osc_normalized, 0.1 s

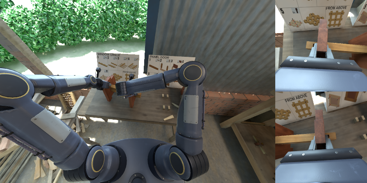R 489 25 181, 59 -20 -78, -32 -95 0, 24. L 556 224 181, 62 -21 -76, -31 -95 0, 24. Base. Camera 50 0 719, 62 -2 -78, -2 -100 0

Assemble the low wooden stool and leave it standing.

[0.002, 0.000, -0.009, 0.000, 0.000, 0.000, 1.00, 0.003, 0.000, -0.011, 0.000, 0.000, 0.000, 1.00, 0.000, 0.000, 0.000]
